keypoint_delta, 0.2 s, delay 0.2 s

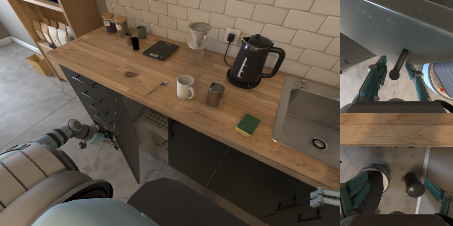R 516 582 84, 0 100 0, 85 0 -53, 120. L -288 718 428, 42 86 30, 58 0 -82, 46. Camera 1482, 0 76 64, 100 0 0

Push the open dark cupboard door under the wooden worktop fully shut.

R500500500 L551507502510490517505489513
